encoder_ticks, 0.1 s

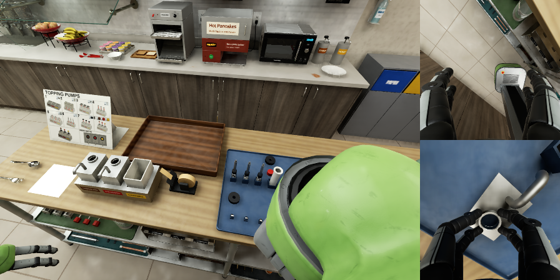R joints 88 50 6 26 150 98 63, 107 -784 31, 0 0 -100, 100 0 0, 25, tips 19 -21 147, 18 21 147, -18 22 147, -18 -21 147. L joints 17 -19 87 47 64 -152 136, 470 317 190, 0 0 -100, 0 -100 0, 126, tips 18 74 147, 18 -74 147, -18 -74 147, -18 74 147. Torso joints 831. Base. Head -35 45. Camera 98 -49 800, 58 -40 -71, -57 -82 0
3044,2617,2111,2344,3759,3158,2763,25,19,-21,147,18,21,147,-18,22,147,-18,-21,147,2244,1831,3036,2579,2771,317,3599,126,18,74,147,18,-74,147,-18,-74,147,-18,74,147,831,0,0,2048,1650,2559

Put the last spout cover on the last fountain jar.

3044,2616,2111,2344,3759,3158,2763,0,19,-7,141,18,0,138,-18,-1,138,-18,2,137,2244,1831,3036,2579,2771,317,3599,126,18,74,147,18,-74,147,-18,-74,147,-18,74,147,831,0,0,2048,1650,2559
